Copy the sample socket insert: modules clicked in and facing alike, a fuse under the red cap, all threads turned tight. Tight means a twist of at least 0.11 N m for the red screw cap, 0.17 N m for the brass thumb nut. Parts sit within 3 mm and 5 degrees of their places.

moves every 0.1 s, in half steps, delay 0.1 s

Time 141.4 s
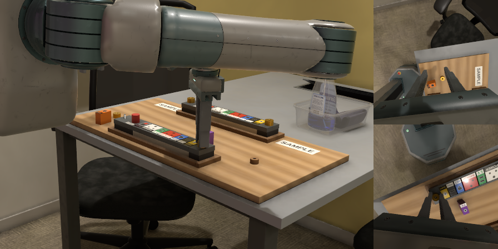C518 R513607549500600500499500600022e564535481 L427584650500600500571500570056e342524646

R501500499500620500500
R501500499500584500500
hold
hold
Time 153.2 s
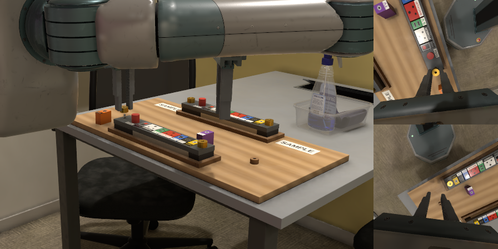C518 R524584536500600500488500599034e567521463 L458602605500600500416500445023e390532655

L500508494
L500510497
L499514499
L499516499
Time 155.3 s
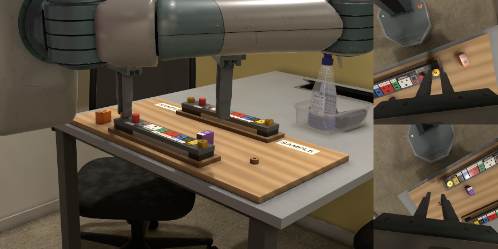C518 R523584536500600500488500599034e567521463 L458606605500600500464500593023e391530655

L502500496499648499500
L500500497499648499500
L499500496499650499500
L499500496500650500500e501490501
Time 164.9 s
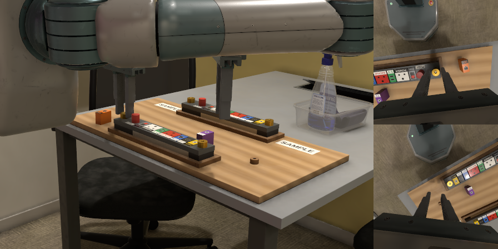C518 R524584536500600500488500599034e567521463 L458606605500600500415500553034e390532655

L499498499500366500500
L499498499500384500500
L499498499500422500500
L499498499500462500483
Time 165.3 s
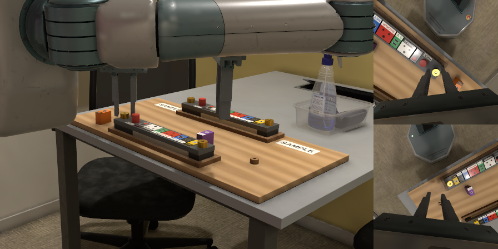C518 R524584536500600500488500599034e567521463 L458606605500600500402500481034e390533655

L499498499500516500500
L499498499500560500500e503492500
L499498499501600499500
L500498497501626499500
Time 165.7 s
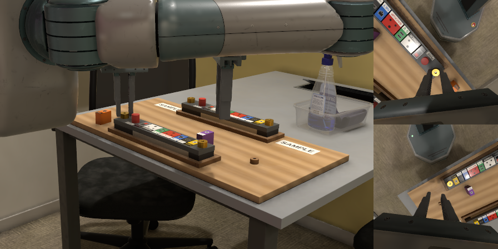C518 R524584536500600500488500599034e567521463 L458606605500600500400500490024e390532655

L500498497500642500500
L500498497500646500500e501492501
L500498497500648500500
L500498497500648500500
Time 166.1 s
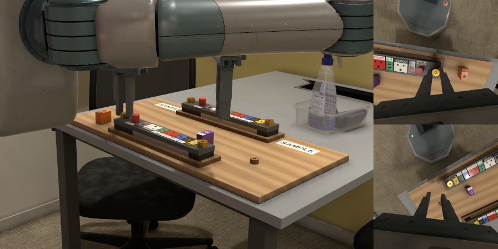C518 R523584536500600500488500599034e567521463 L458606605500600500423500564024e390531655

L500498497500648500500e501488501
L500498497500648500500
L500498497500648500500
L500498497500648500500
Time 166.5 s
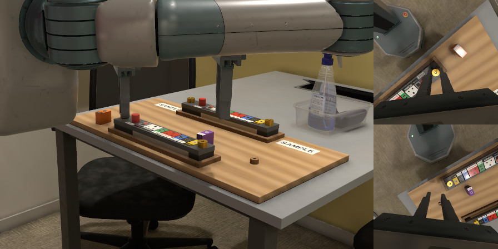C518 R523584536500600500488500599034e567521463 L458606605500600500498500600024e390530655

L500498497500648500500e501492501
L500498497500648500500
L500498497500648500500e507488499
L500498497500648500500
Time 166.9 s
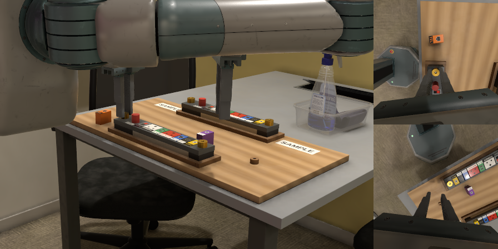C518 R523584536500600500488500599034e567521463 L458606605500600500574500568024e391528655

L500498497500650500500
L500498497500650500500e506488500
L500498497500648500500
L500498497500648500500
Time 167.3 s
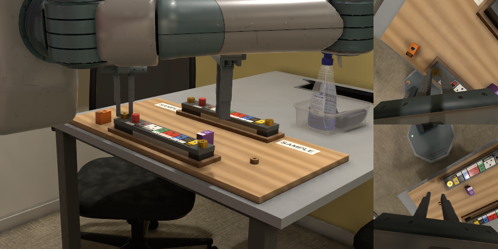C518 R523584536500600500488500599034e567521463 L458606605500600500599500488024e391526655

L500498497500648500500
L500498497500648500500e503490500
L500498497500648500500
L500498497500648500500
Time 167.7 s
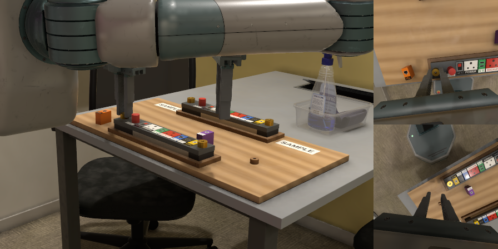C518 R523584536500600500488500599034e567521463 L458606605500600500557500418024e391525655

L500498497500648500500
L500498497500636500500e501492501
L500498497500620500500
L500498497500584500500
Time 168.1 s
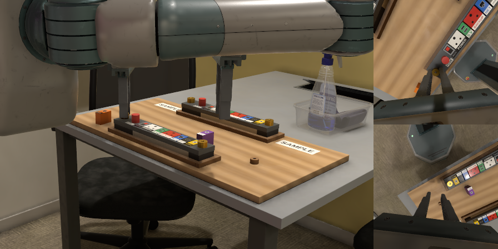C518 R523584536500600500488500599034e567521463 L458606605500600500478500402024e392524655

hold
hold
hold
hold
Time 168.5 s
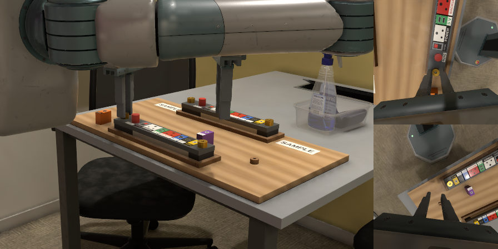C518 R523584536500600500488500599034e567521463 L458607605500600500452500412024e392523655

L499498499500462500511
L499498499500422500500
L499498499500384500500e500506500
L499498499500366500500
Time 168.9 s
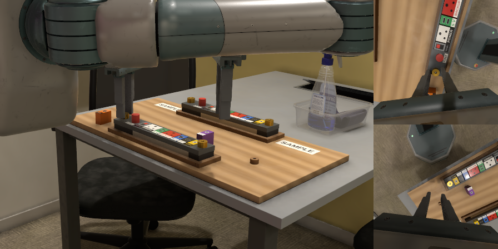C518 R524584536500600500488500599034e567521463 L458606605500600500475500403035e392524655

L499498499500356500500
L499500499500352500500e499510501
L499500499500352500500
L499498499501352499500
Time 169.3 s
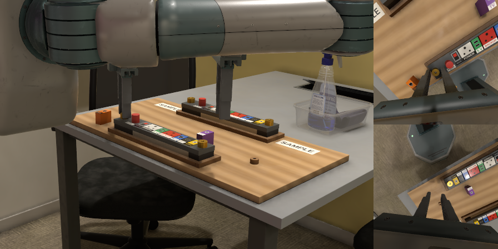C518 R524584536500600500488500599034e567521463 L458607605500600500554500416035e391526655

L499498499500352500500e500506500
L499498499500352500500
L499498499500352500500
L500498497500352500500
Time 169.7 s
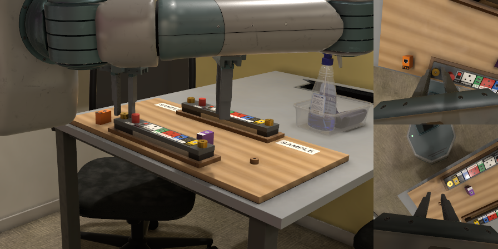C518 R524584536500600500488500599034e567521463 L458607605500600500599500485035e391527655

L500498497500352500500
L500498497500352500500e503506500
L499498499500352500500
L499498499500352500500
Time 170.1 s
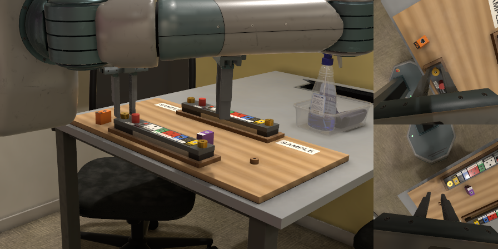C518 R524584536500600500488500599034e567521463 L458606605500600500577500564035e391528655

L499500499500352500500
L499500499500352500500e504510499
L499498499500352500500
L500498497500352500500
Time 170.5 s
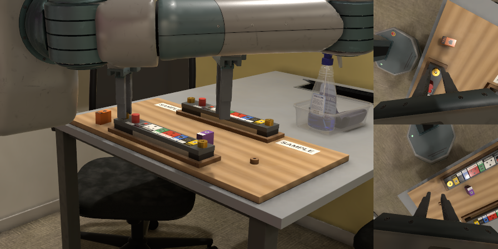C518 R523584536500600500488500599034e567521463 L458607605500600500502500600035e390530655

L500496497500354500500
L499498499500362500500e500510500
L499500499500380500500
L499498499499420499500
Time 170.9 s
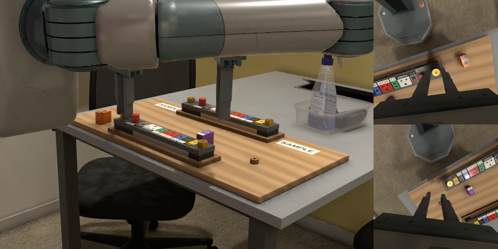C518 R524584536500600500488500599034e567521463 L458606605500600500428500569035e391532655

L499498499499464499483
L499498499500512500500
L499498499500550500500
L500500497500590500500e506488500
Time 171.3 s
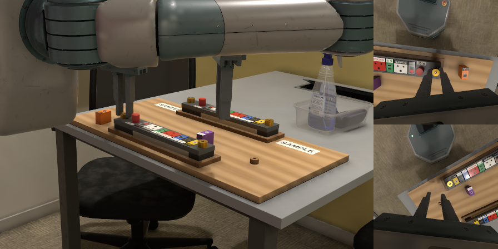C518 R523584536500600500488500599034e567521463 L458606605500600500416500554024e390532655

L500500497500620500500
L500500497500640500500
L499500499500646500500
L499500499500648500500
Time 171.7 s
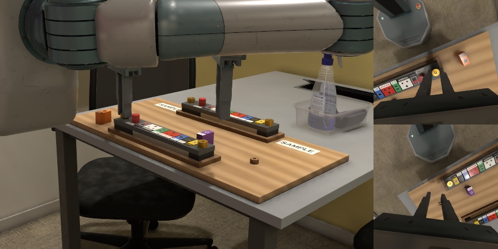C518 R523584536500600500488500599034e567521463 L458606605500600500468500595024e390530655

L499500499500648500500e501488501
L499500499500648500500
L500500497500648500500
L500500497501648499500
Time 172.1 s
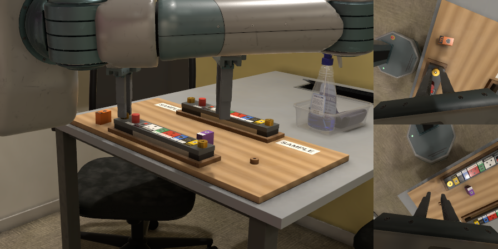C518 R524584536500600500488500599034e567521463 L458607605500600500550500587024e391528655

L500500497501648499500
L500500497501648499500e501490501
L500500497500648500500
L499500499500648500500
